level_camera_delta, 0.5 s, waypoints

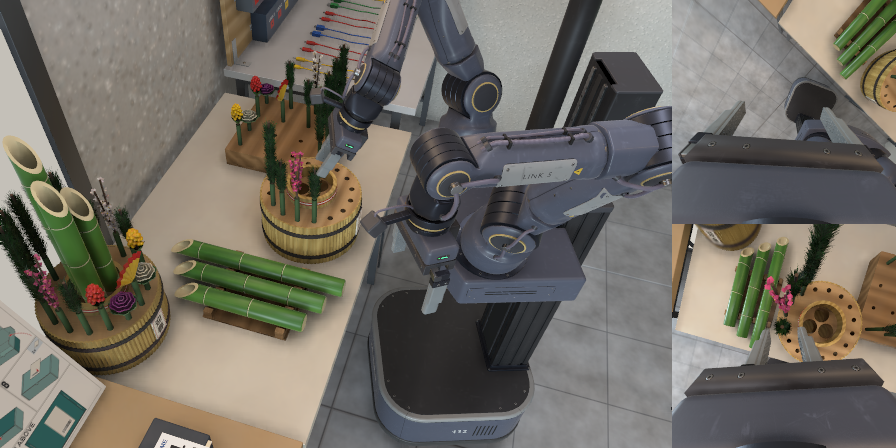R -1 833 922, -44 90 -2, -6 -1 100, 39. L 141 709 540, -3 100 -1, -31 0 95, 110. Base. Camera 1142, 2 74 67, 100 -3 0

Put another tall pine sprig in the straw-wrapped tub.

R517445558502482492513 L500500500 B500500500
